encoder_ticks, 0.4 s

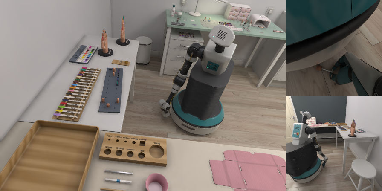R joints 27 9 32 35 -47 -86, 160 -284 27, -50 -27 -82, 33 82 -46, 2, tips 15 35 124, 16 59 125, 7 45 63, -10 43 56, -22 41 51. Torso joints 12. Base. Camera 1545 75 1516, -67 -32 -66, -50 86 8
2350,2147,2408,2452,1518,1070,2,15,35,124,16,59,125,7,45,63,-10,43,56,-22,41,51,12,0,0,2048

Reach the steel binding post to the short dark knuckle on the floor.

2340,2147,2422,2450,1515,1073,0,17,46,121,18,48,121,7,45,63,-10,43,56,-21,41,51,12,0,0,2048
